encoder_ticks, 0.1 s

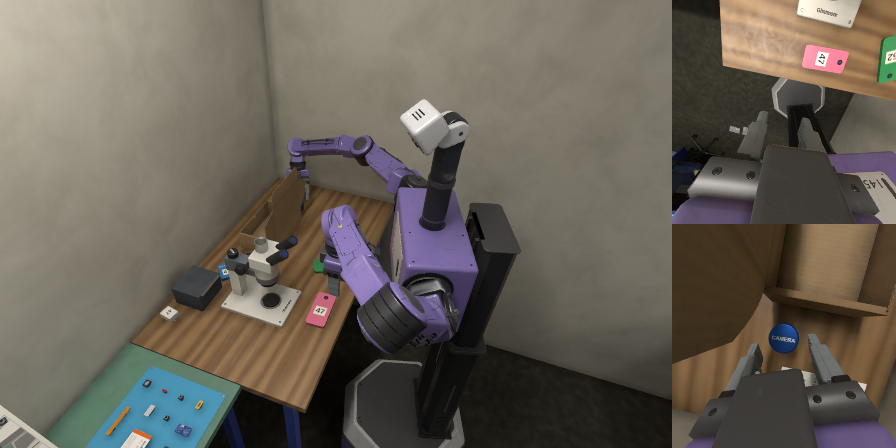R joints 102 62 45 44 -13 -99 -93, 498 -583 77, -3 34 -94, 100 8 -1, 66. L joints 154 41 63 135 -18 -89 86, 289 101 287, 1 0 -100, -28 -96 0, 45. Torso joints 740. Base. Camera 262 822 1084, 4 -77 -63, -100 -6 2
3206,2754,2562,2546,1905,923,984,66,3795,2509,2760,3583,1848,1031,3028,45,740,0,0,2048

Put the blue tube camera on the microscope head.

3167,2761,2585,2572,1879,978,967,66,3795,2509,2760,3583,1848,1032,3028,45,740,0,0,2048
